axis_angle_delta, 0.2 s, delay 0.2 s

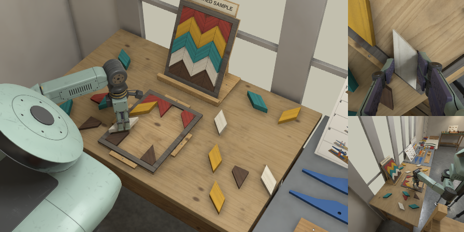R 588 176 909, 0 0 -100, -71 -71 0, 41. Base. Camera -202 -659 2177, 54 40 -74, 57 -82 -3

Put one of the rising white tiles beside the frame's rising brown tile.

position: 0.1 -0.3 -0.3; rotation: -0.70 -0.70 0.10 0.3; gripper: 3.6
base: 0.0 0.0 0.0
